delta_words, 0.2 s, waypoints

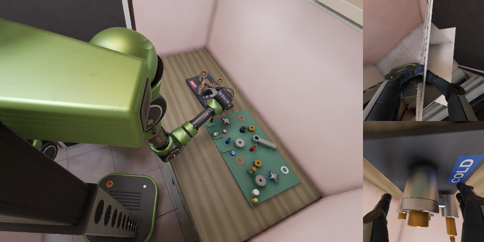R 271 760 717, -16 75 64, -91 14 -39, 126, tips 0 -75 146, 12 74 147, -12 74 147. L -517 691 605, -29 96 -2, 37 13 92, 0, tips 0 8 145, 12 -6 145, -12 -6 146. Base. Camera 1671, 7 82 56, 100 -8 0

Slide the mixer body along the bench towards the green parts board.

R up 26 close 1t500500500i500500500m500500500 L up 27 tipaway 0t500476486i500525484m500523486 B500500500
